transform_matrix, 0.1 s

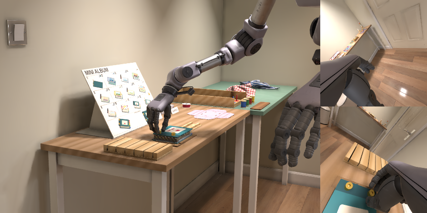R 372 -470 51, 5 -1 -100, 95 30 4, 21, tips 15 29 124, 22 65 126, 5 65 125, -11 40 66, -27 37 59. L 592 425 239, 0 0 -100, -100 0 0, 96, tips 15 12 123, 26 -105 124, 5 -106 125, -16 -106 122, -40 -102 103. Base. Camera 1124 891 439, -47 -86 -19, -88 48 1
right matrix: -0.299 0.953 0.046 0.372 0.954 0.300 -0.005 -0.470 -0.019 0.042 -0.999 0.051; gripper: 0.021; thumb: 0.015 0.029 0.124; index: 0.022 0.065 0.126; middle: 0.005 0.065 0.125; ring: -0.011 0.040 0.066; little: -0.027 0.037 0.059
left matrix: 0.000 -1.000 0.000 0.592 -1.000 0.000 0.000 0.425 0.000 0.000 -1.000 0.239; gripper: 0.096; thumb: 0.015 0.012 0.123; index: 0.026 -0.105 0.124; middle: 0.005 -0.106 0.125; ring: -0.016 -0.106 0.122; little: -0.040 -0.102 0.103
base: 0.000 0.000 0.000

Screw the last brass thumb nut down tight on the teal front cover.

right matrix: -0.621 0.783 0.040 0.373 0.784 0.621 0.022 -0.471 -0.007 0.045 -0.999 0.053; thumb: 0.014 0.029 0.125; ring: -0.011 0.039 0.065
left matrix: 0.000 -1.000 0.000 0.593 -1.000 0.000 0.000 0.425 0.000 0.000 -1.000 0.239
